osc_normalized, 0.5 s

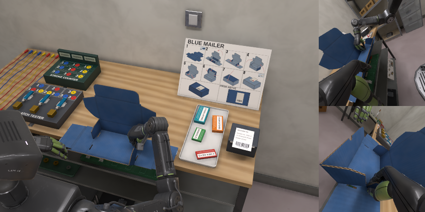R 524 -108 868, 12 1 -99, 21 98 4, 0, tips 15 41 124, 20 54 125, 4 54 125, -12 53 122, -27 52 110. L 319 191 909, 7 -12 -99, -50 86 -14, 96, tips 15 13 123, 21 -106 124, 4 -106 125, -13 -107 122, -28 -104 102. Base. Camera -247 -487 1868, 70 25 -67, 31 -95 -3

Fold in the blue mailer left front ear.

[0.003, -0.001, -0.002, 0.000, 0.000, 0.000, 1.00, 0.000, 0.000, 0.000, 0.000, 0.000, 0.000, 0.000, 0.000, 0.000, 0.000, 0.000, 0.000, 0.000, 0.000, 0.000, 0.219, 0.026, -0.221, 0.004, -0.004, -0.007, -1.00, 0.000, 0.000, 0.000, 0.000, 0.000, 0.000, 0.000, 0.000, 0.000, 0.000, 0.000, 0.000, 0.000, 0.000, 0.000, 0.000, 0.000, 0.000]
